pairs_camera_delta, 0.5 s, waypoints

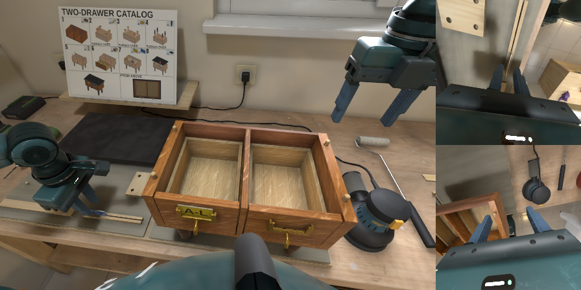R 253 -50 354, 0 71 71, 99 9 -9, 74. L -314 145 493, 0 70 71, -13 70 -70, 22. Base. Head 8 45. Camera 540, 0 -71 -71

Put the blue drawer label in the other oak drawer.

R: position x=+0 y=+0 z=+0 | L: position x=+0 y=+13 z=+13 rotation rx=+0.1 ry=+0.0 rz=-0.1 | base forward=+0 left=+0 turn_left=+0.0 | head pan=+0.1 tilt=+0.0
